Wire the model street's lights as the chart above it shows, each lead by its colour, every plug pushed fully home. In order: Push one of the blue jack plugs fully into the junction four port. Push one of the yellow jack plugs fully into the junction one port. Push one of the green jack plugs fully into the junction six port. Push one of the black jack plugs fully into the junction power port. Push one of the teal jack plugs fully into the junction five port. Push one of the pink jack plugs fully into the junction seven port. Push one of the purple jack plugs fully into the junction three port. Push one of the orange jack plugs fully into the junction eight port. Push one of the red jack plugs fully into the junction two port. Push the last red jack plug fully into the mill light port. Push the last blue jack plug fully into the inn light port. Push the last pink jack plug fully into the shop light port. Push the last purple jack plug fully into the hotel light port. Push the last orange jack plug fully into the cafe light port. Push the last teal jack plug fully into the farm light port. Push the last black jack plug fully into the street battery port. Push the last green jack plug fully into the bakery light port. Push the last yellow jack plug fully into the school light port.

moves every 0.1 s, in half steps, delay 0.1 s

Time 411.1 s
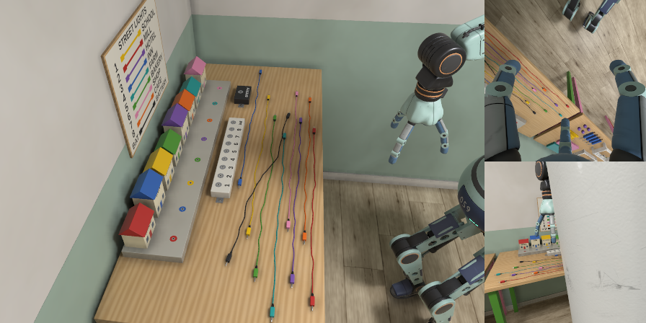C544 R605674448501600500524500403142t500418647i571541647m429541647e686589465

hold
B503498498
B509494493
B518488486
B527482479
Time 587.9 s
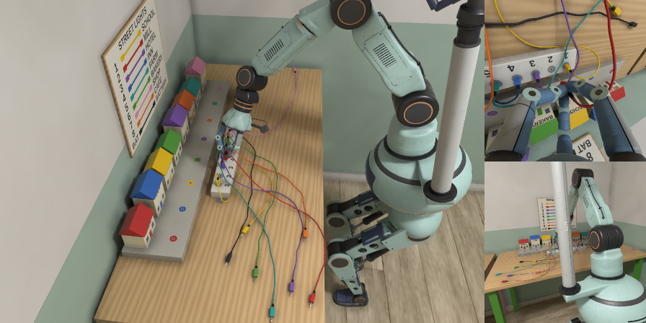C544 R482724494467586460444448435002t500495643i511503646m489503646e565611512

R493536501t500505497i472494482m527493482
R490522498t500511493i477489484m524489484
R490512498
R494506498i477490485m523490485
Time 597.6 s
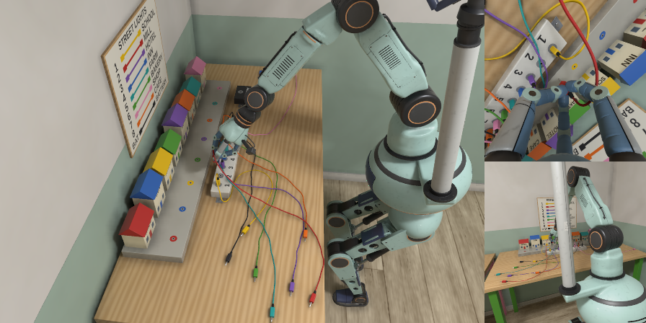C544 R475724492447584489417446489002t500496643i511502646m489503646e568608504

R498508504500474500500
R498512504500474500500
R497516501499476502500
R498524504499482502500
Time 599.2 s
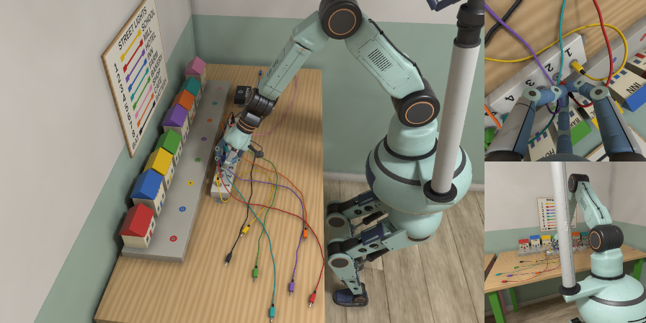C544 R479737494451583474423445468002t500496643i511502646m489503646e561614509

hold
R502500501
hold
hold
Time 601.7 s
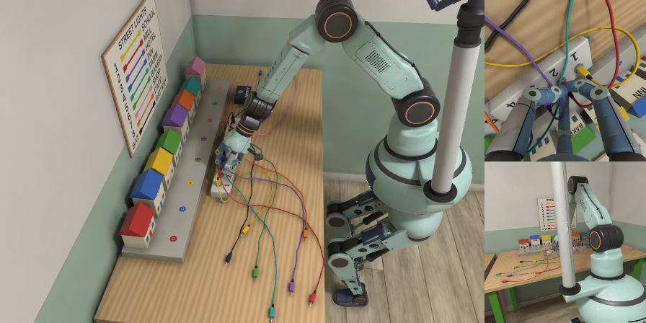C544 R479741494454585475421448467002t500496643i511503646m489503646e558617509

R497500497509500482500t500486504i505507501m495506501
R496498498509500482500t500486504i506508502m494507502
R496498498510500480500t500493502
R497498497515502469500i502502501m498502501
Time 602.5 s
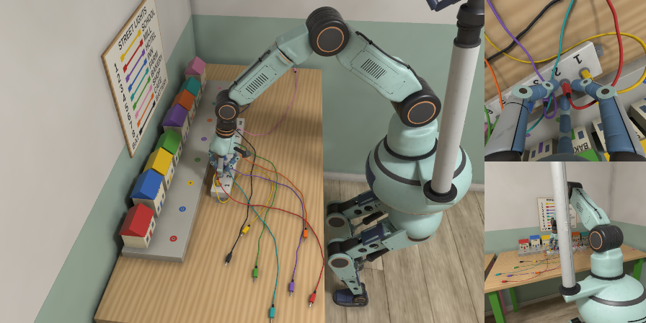C544 R478741493492600495408491461023t500480647i517510647m483510647e552624503

R496500498506500490500
R498502499503500497500i500501500
Ri500502500
hold
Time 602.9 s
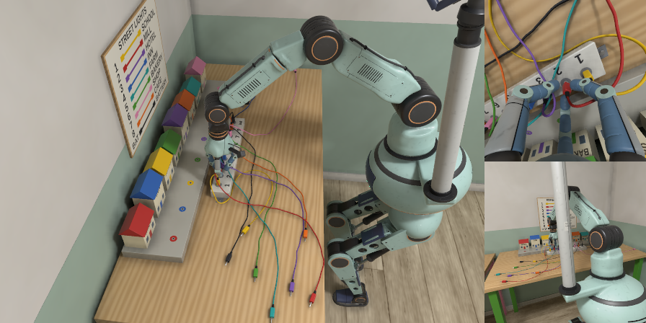C544 R477740493500600501408500461021t500481647i516508647m484510647e549629501

hold
R498488499t500506500i495499500m505497500
R498474499498500499500
R499480497t500506500i495498500m505497500
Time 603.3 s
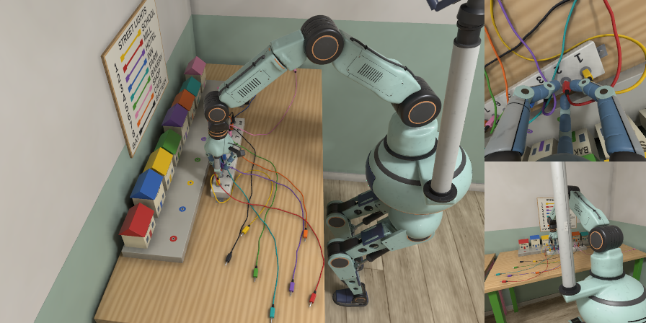C544 R477738493500600500408500461016t500484647i514508647m486508647e549628501

R500494500t500505500i496498500m505497500
Rt500508496i491495495m510494494
Rt500502499i498499500m502499499
R500502500
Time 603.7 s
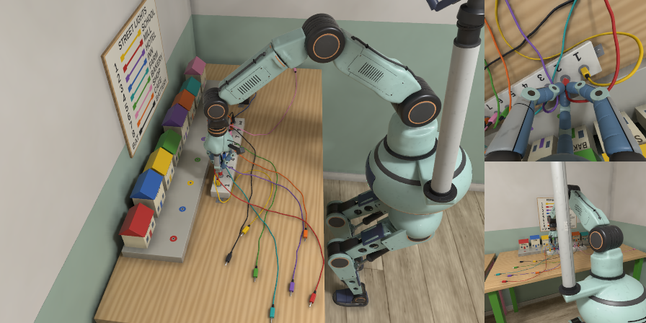C544 R477737493500600500408500461003t500492645i509505646m492504646e550627501

R500506500t500501500i497499499m503499499
R500510500t500507497i491495495m510495495
R500514500t500511494i486492490m515492490
R500516500t500510495i487493492m514492492
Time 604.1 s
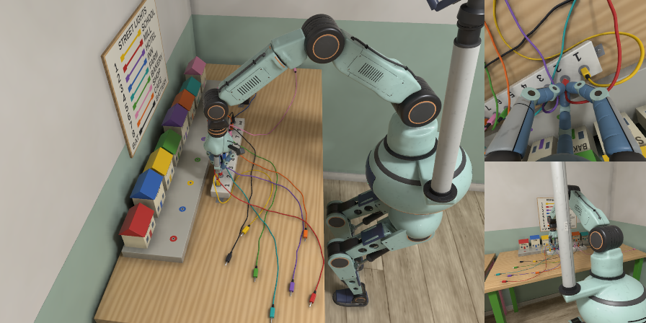C544 R477738493500600500408500461003t500492646i509505646m491505646e549628501

R503518499t500508496
R504522500
R504524500
R506524500
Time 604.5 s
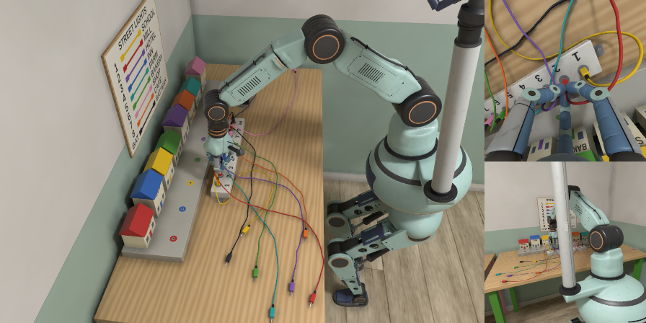C544 R476738493499600500408499461003t500493645i509504646m491505646e549628501

R506524500
R506524502
R503518503
R501518503
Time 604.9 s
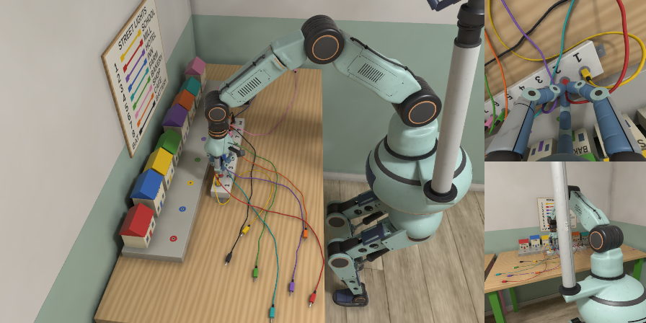C544 R477739493499600500408499461003t500492645i509504646m491505646e549628501

hold
hold
R502508501i488494493m512493493
R503498499t500502498i493497496m507496496
R503496499t500493500i502502499m497501499
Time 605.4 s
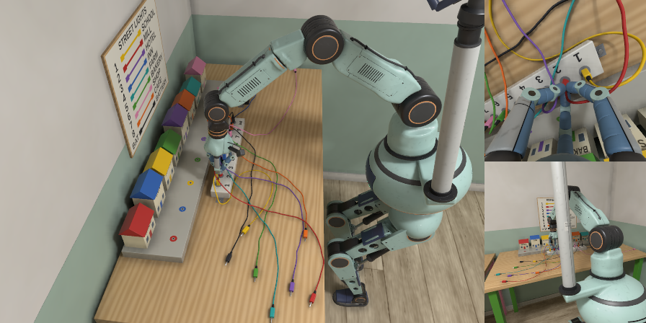C544 R477739493500600500408500461003t500492645i510504646m491505646e549628501

R501494498t500487501i509506500m490505500
R500494500t500486502i510507501m489506501
Rt500492501i510507501
Ri507505501m496502500
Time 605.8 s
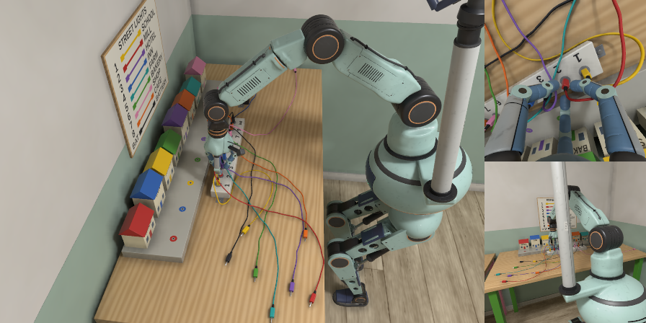C544 R477738493500600500408500461024t500479647i517509646m483510646e549628501

Ri506504501m499501500
hold
hold
Ri502502501
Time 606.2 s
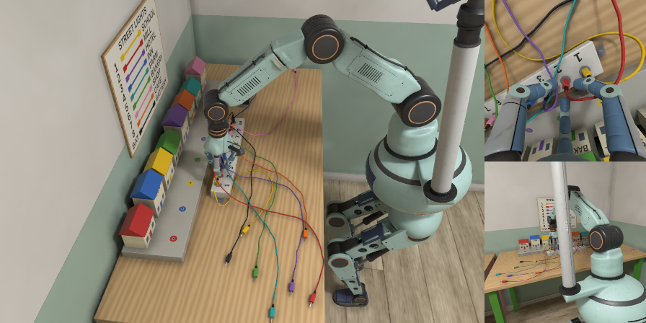C544 R477738493500600500408500461030t500478646i521512646m481511646e549628501

R501484498
R500452500i501502501
R500428500i500501501
R502422501i498499500
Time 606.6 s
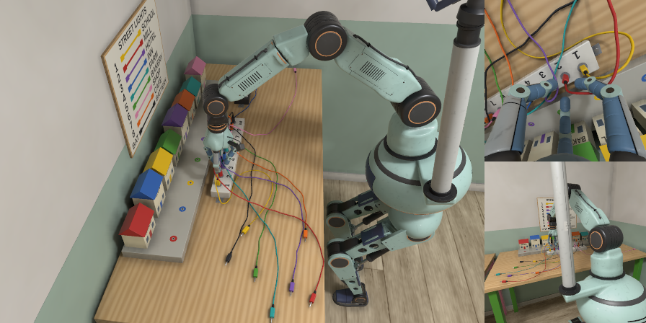C544 R477731493500600500408500461031t500478646i522513647m481511646e551626501

R502436501
R500470500i498498499
hold
Ri499499500
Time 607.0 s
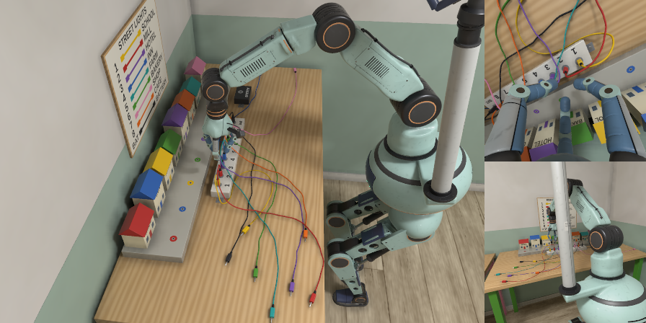C544 R477721493500600500408500461029t500478646i520512647m481511646e555620501

hold
B496500500
B485500500
B471500500
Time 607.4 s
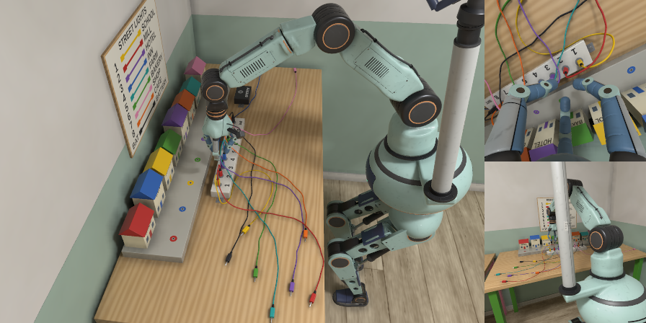C544 R478721493501600500408501461029t500478646i520511647m481511646e555621501

B464500500
B469500501
B483500501
hold
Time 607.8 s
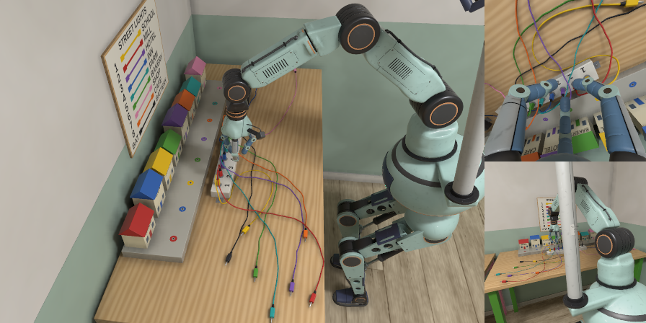C544 R493720491500600500408500461029t500478646i519511647m481511646e569621500

R493504501
hold
hold
hold
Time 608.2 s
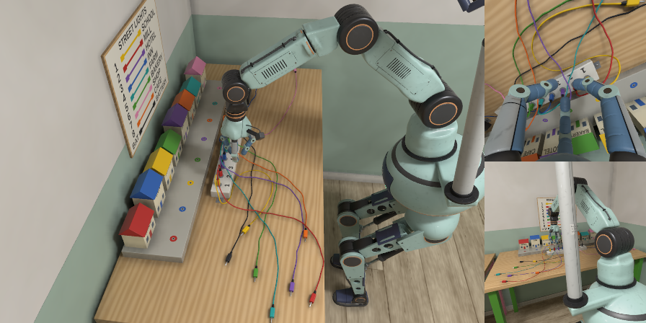C544 R491721491500600500408500461029t500478646i519511647m481511646e569621499

hold
R510502487497506497500
R522502468494514493500
R534502449489526491500
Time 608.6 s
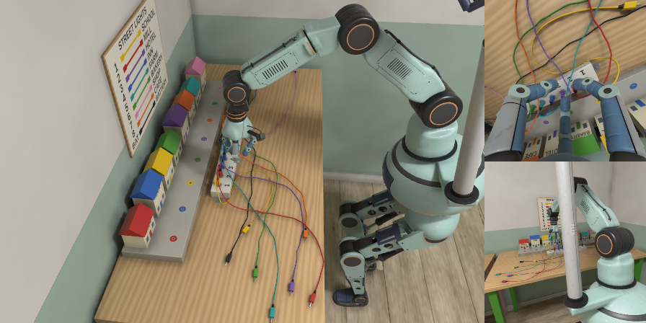C544 R493721489502600498407501464029t500478646i519511647m481511646e570620499

R545502438486536488500
R549502434483540484500
R546504437483540482500
R542504439482544482500
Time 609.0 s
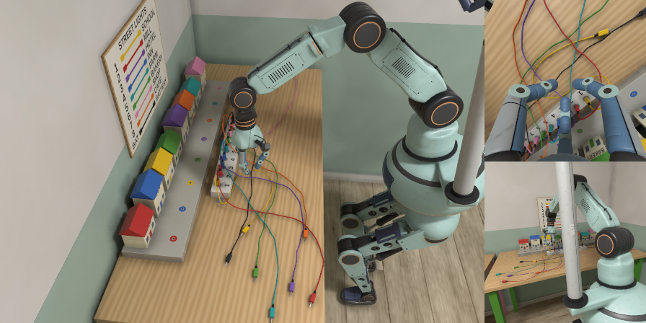C544 R503721475509599486401508490029t500478646i519511647m481511646e572618497

R541504441481544483500
R540504445481542483500
R539502447481542483500
R538504449481542483500
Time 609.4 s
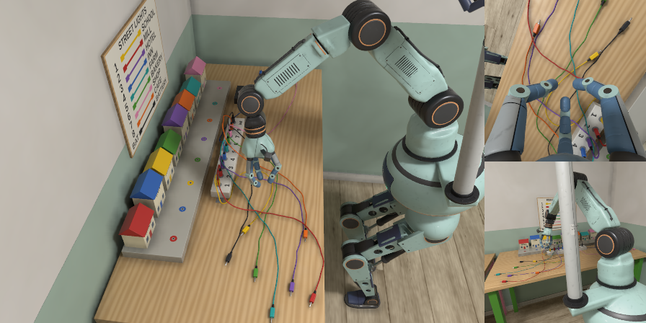C544 R512722462514594469404521521029t500478646i519511647m481511646e574616496

R538504451482542482500
R536502450482544482500
R535504452481542483500
R537504452481542483500
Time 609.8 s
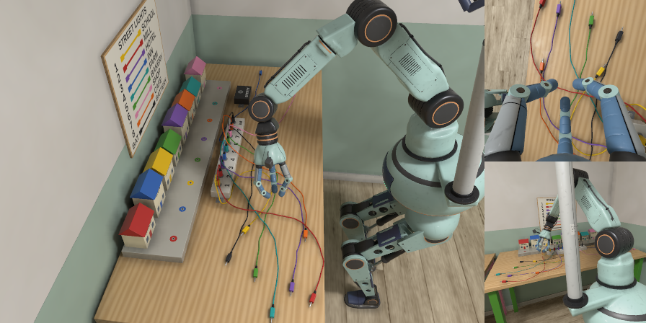C544 R520723450513587453420538546029t500478646i519511647m481511646e577613495

R537502452483542484500
R538504451483542484500
R538504449481542483500
R538504449481544483500
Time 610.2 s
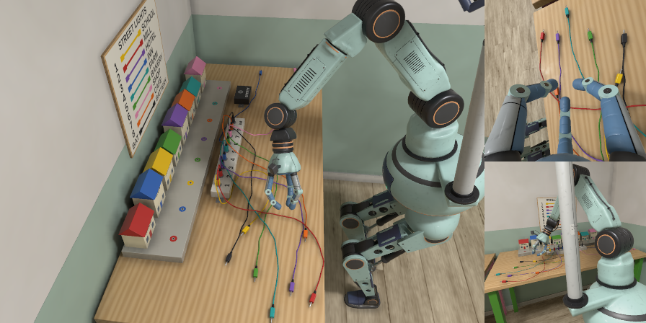C544 R528723438506579438443553563029t500478646i519511647m481511646e581610494

R538504449481544483500
R538502449483540484500
R538502449485540485500
R538504451484538487500
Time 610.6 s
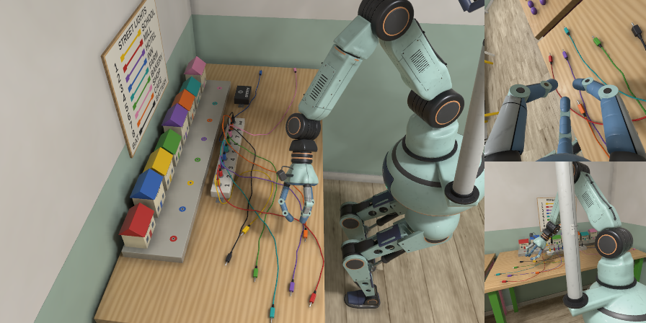C544 R537724426493570429473567569029t500478646i519511647m481511646e584608492

R536504454484534487500
R536504454486532488500
R533506455487530488500
R534510454487532488500
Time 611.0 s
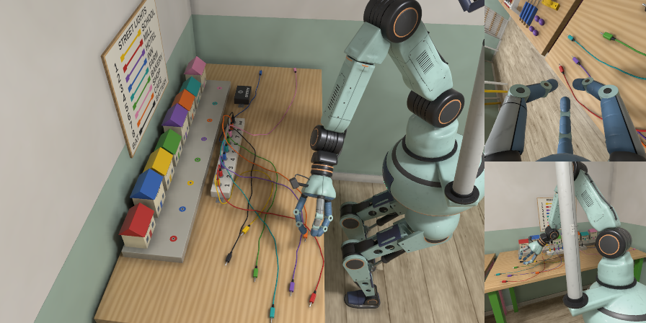C544 R544725416481563425497576565029t500478646i519511647m481511646e587607487

R532518453487530488500
R532536455487530488500
R527550461487530488500
R515552478490522492500
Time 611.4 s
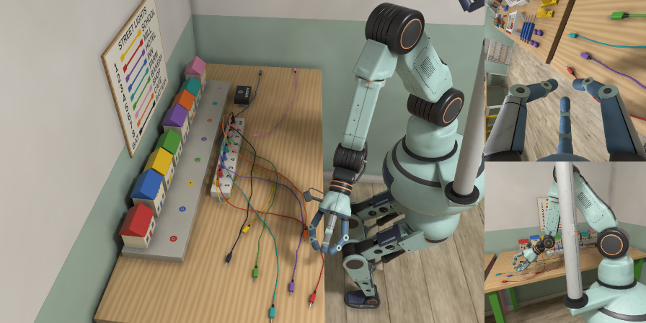C544 R551731406469559425519581556029t500478646i519511647m481511646e586610477

R506548492
R500534494498504499500
R500520489
R502510490
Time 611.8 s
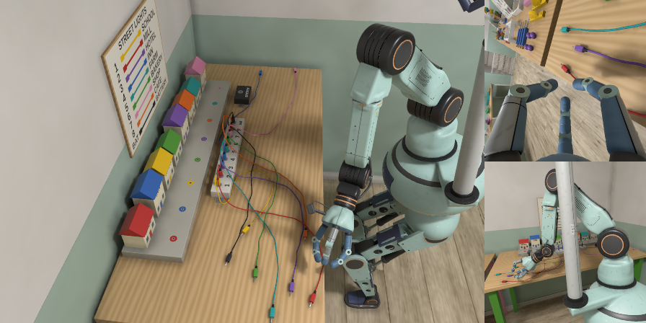C544 R552739403465557426525582552029t500478646i519511647m481511646e581618468

R500504494
R499502497
hold
hold
R491508481500498500500i499499499
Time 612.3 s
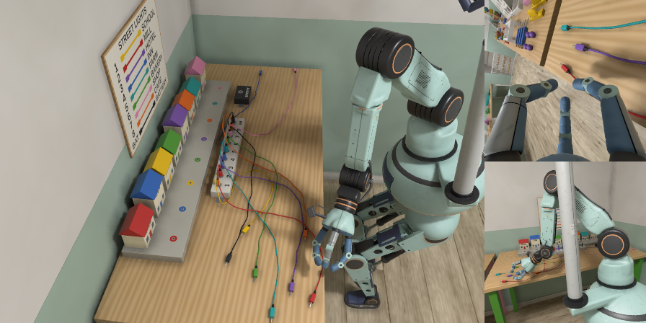C544 R552740402465557426525582552029t500478646i519511647m481511646e580620467

R479516461t500504499i494497498m505497498
R473520454500498500500t500499500i499500500m501500500
R475518455t500503499i496498499m504498499
R475516455500498500500t500499501i502501501m498501501
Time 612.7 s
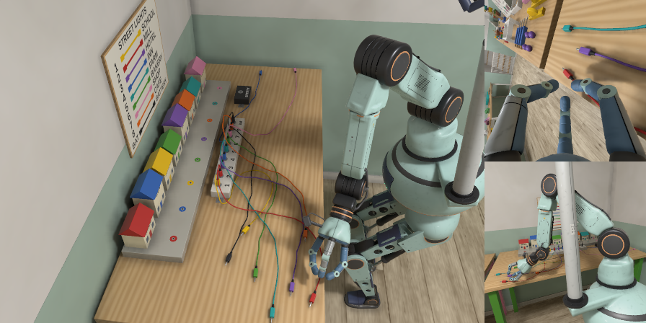C544 R548744395466557426524582552023t500480646i516509646m483510646e579624463

R476518458500496500500
R484520472m498501501
R494522489
R499520497
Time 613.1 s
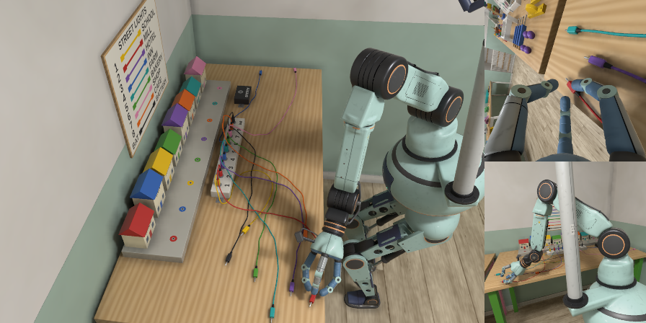C544 R544748387467557425523582553026t500479647i518510647m482511646e577629459

R500516500
hold
R500502500
hold
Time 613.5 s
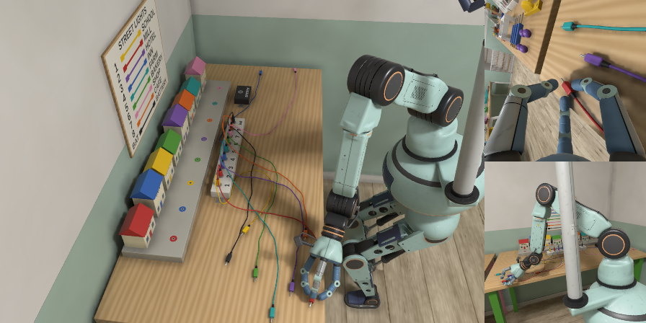C544 R544751386467557425523582552026t500479647i518510646m482510646e576632457

Ri501501500
Ri501502500
R498504499m500502500
R498506499
R500506500
hold
Ri502504502m500504501
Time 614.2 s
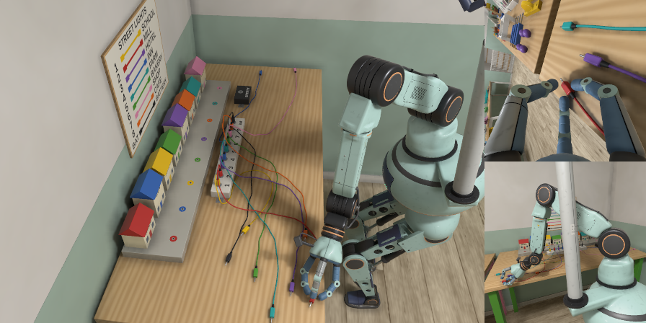C544 R544751386467557425523582552025t500479647i518509646m482508646e575632457

hold
Rt500506500i497501502m504501501
Ri497500501m504500501
R501502498t500506499i495499500m505500500
R501502498t500506500i494499500m505499500
R500504500t500505500i495499500m505499500
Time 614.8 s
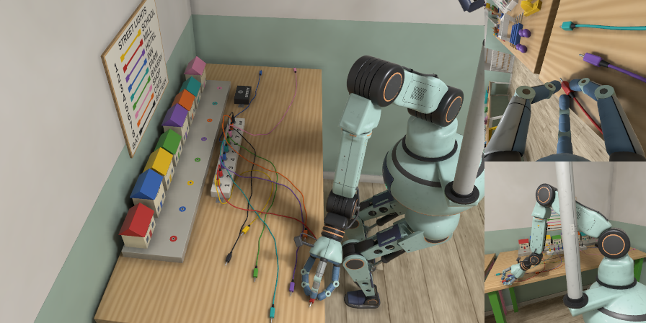C544 R544751386467557425523582552017t500484647i515507647m485507647e575632457

Rt500504500i495498500m504499500
Rt500503498i495499498m504499498
R500502500t500508495i487494492m513495492
Rt500514491i479490485m521490486
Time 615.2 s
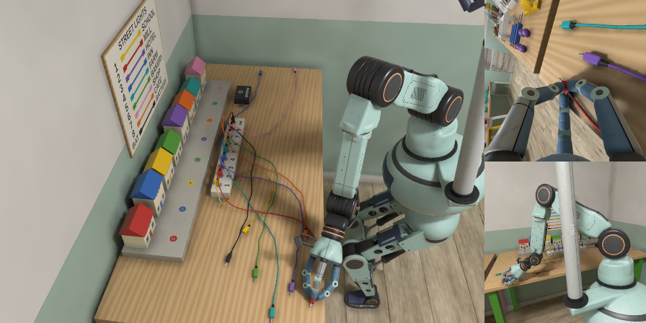C544 R544752386467557425523582552009t500490646i512505647m487505647e575633457

R500494500t500514491i477489483m524489484
R500486500t500517488i471487477m529486477
R500474500t500518488i469486475m531486475
R500464500t500518488i468486474m532486474
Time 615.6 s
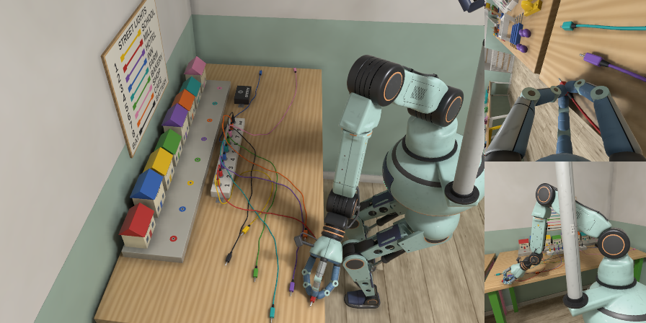C544 R544751386467557425523582552002t500495642i510502645m489503645e576632457

R502462501i468486473m532486473
R500464500
R498474499t500516488i468486474m532486474
R500488500i468487474
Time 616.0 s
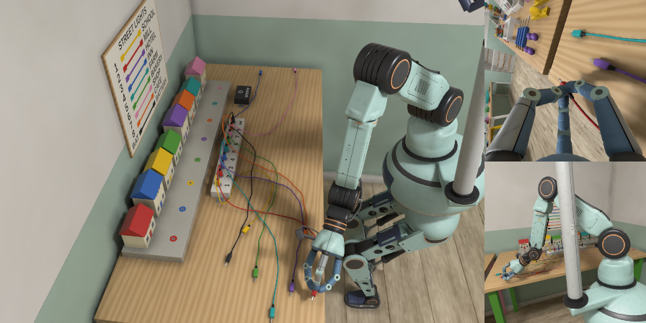C544 R544743386467557425523582552001t500496642i510502645m489503645e579625460

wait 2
R500500500
Rt500516489i467486473m533487473
R500496500
R500476500
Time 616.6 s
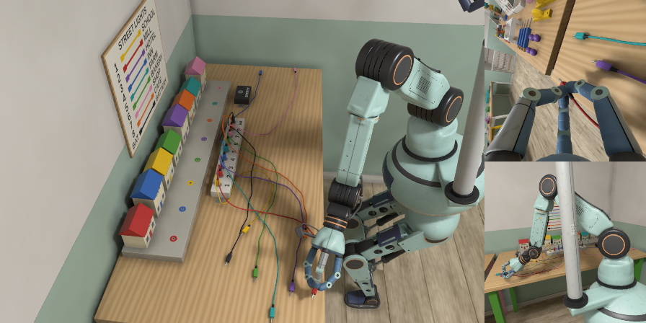C544 R544741386467557425523582552001t500497642i510503645m489503645e580624461

R500452500
R500442500
R500446500
R500466500i467487473
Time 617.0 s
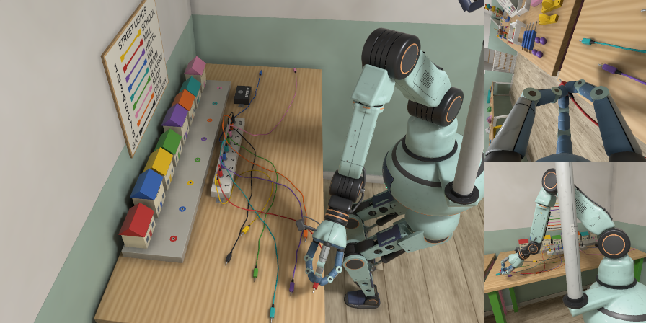C544 R544733386467557425523582552001t500497642i510503645m489503645e584618465

hold
hold
hold
B501500500
Rt500515490i467488473m534488473 B510500500
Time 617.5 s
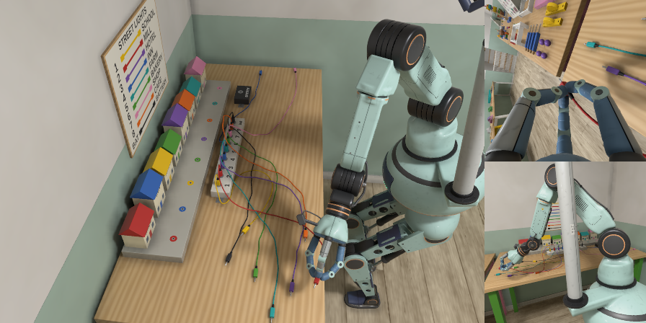C544 R544728386467557425523582552001t500497642i510503645m489503645e586615467

B524500500
R493502501500500500500 B535500500
B536500500
B525500500
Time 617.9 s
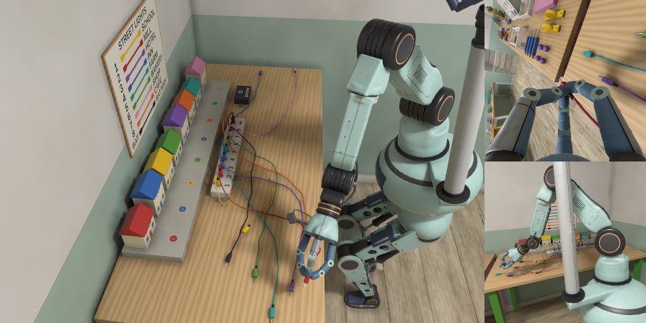C544 R535728388467557425523582552001t500497642i510503645m489504645e577615468

Rt500514491
hold
hold
hold
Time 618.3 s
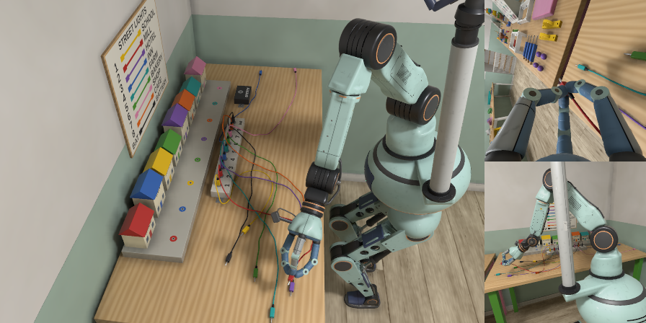C544 R529728388467557425523582553001t500497642i510503645m489504645e571615469

Rt500513491i467489473
hold
hold
R493512508502498501500t500512492m533488473
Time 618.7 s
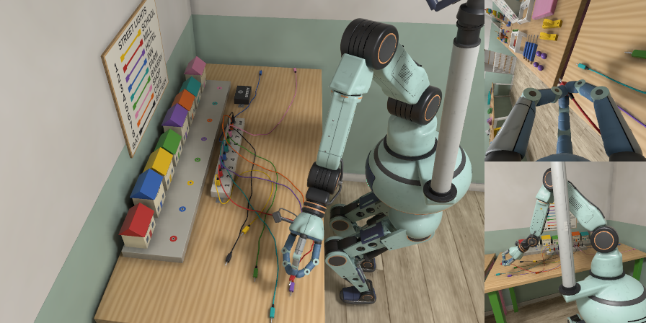C544 R529728388467557425523582552001t500497642i510503645m489504645e571615469

R482522517507494503500
R465508533516486509500
R450488549523478512500
R451480551525478512500
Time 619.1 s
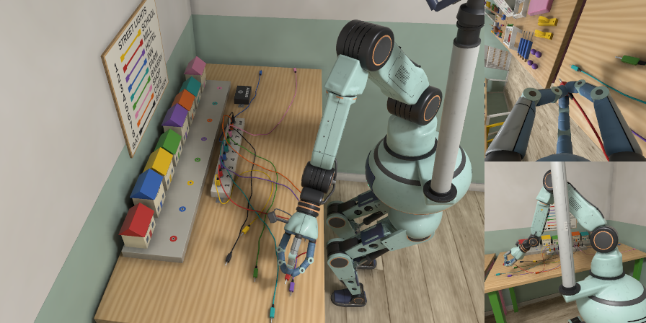C544 R525731392469561427517579559001t500497642i510503645m489503645e569616471

R457478543523480512500
R463478532521480511500t500511493i466489473m534488472
R468480530521482511500
R473484528520484510500
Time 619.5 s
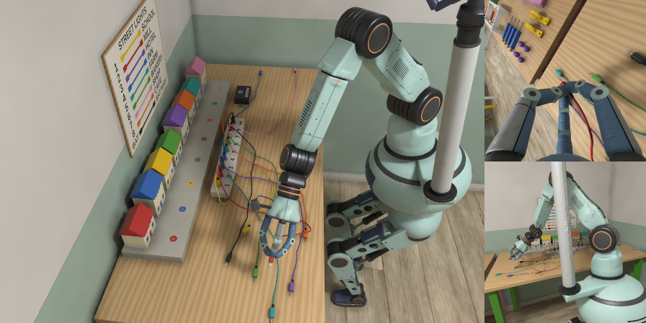C544 R515726402475570434500568573001t500497642i510503645m489503645e569612478

R475484524518484509500i467490474m534489473
R476486521518486509500
R476488521518486509500
R476486522518484509500
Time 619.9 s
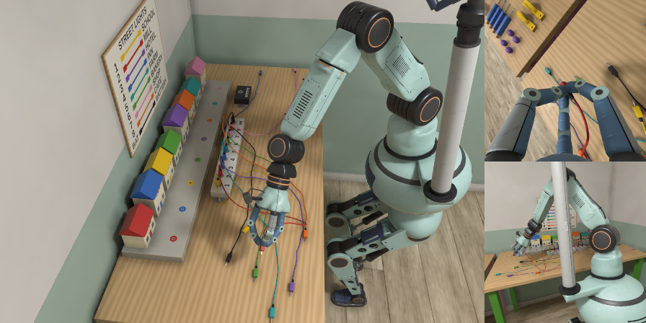C544 R509723408477578441486557581001t500496642i510503645m489504645e570610481

R473486524518482509500
R470484525521480511500
R467484523523480512500t500510494
R460484525527476513500
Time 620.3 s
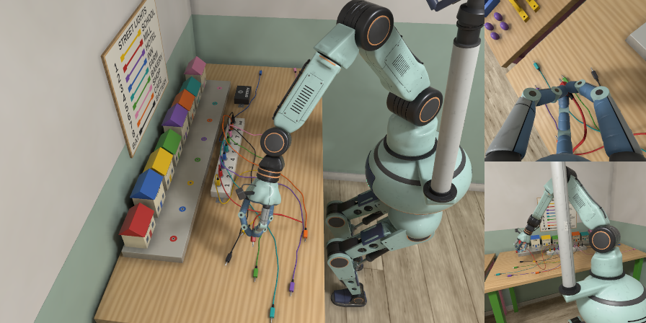C544 R503720414478584450470543585001t500496642i510503645m489504645e570610483

R450482527533472516500
R442482526536470517500t500510494i467491475m533490474
R440486521535468519500
R437488515537468520500
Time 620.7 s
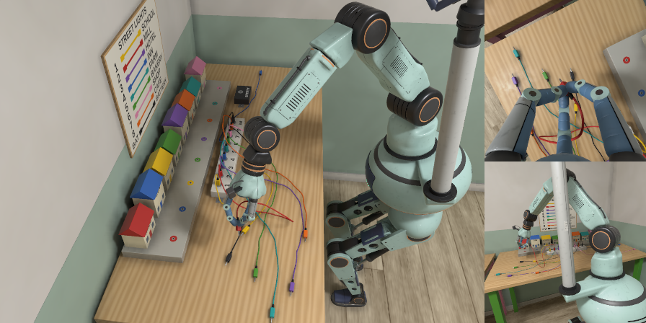C544 R493716420477591465449519584001t500496643i510503645m489504645e568612481

R435488512537468520500t500509495i468491476m533490475
R432490509535468519500m533491475
R429492505537468520500t500508495
R428494503537468521500
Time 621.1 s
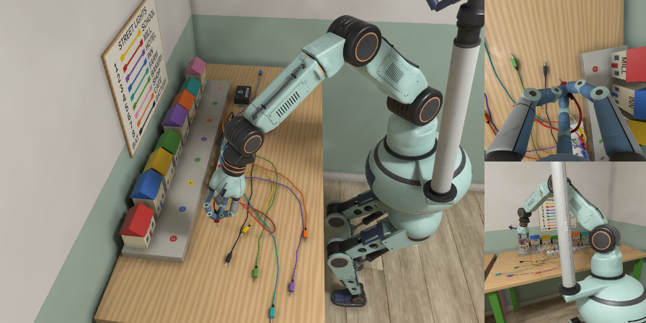C544 R478714423470594484429490570001t500496643i510503645m489504645e563618477

R426500502535468521500i469492477m532491476
R422512505535468519500
R424530506535468519500t500516489i472486478m528486479
R434556503535468519500
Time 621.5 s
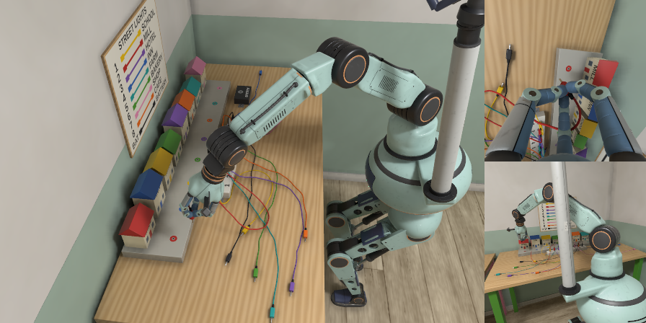C544 R461714425459591500418463545002t500496643i510503645m489504645e556630470

R450574501532472517500
R468572500519482512500
R484558502506494507500
R491538507501498503500m529487478
